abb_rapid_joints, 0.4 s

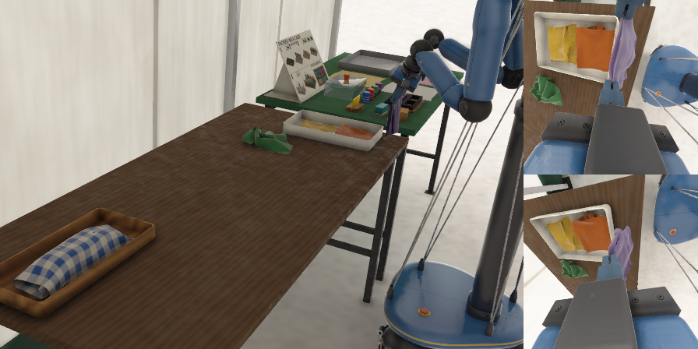R joints -10 -23 138 4 -94 101, 347 -154 1015, 34 13 -93, -94 2 -34, 2. L joints -43 -11 127 0 -91 -52, 350 -30 1014, 32 -29 -90, -94 3 -34, 2. Torso joints 807. Base. Camera -19 2225 1632, 33 -86 -40, -92 -39 7
T_ROB_R: MoveAbsJ [-9.5,-23.4,138.2,4.0,-93.8,100.6], vmax, fine, tool0;
T_ROB_R: g_MoveTo 2.3;
T_ROB_L: MoveAbsJ [-42.8,-10.5,127.0,-0.5,-91.1,-51.9], vmax, fine, tool0;
T_ROB_L: g_MoveTo 2.1;
Set_torso [807.0];
Set_base [0.0,0.0,0.0];

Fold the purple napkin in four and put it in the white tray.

T_ROB_R: MoveAbsJ [-9.8,-23.1,138.8,3.8,-94.6,101.0], vmax, fine, tool0;
T_ROB_R: g_MoveTo 0.2;
T_ROB_L: MoveAbsJ [-42.5,-10.4,127.6,-0.3,-91.8,-52.2], vmax, fine, tool0;
T_ROB_L: g_MoveTo 0.3;
Set_torso [794.8];
Set_base [0.0,-0.4,0.0];
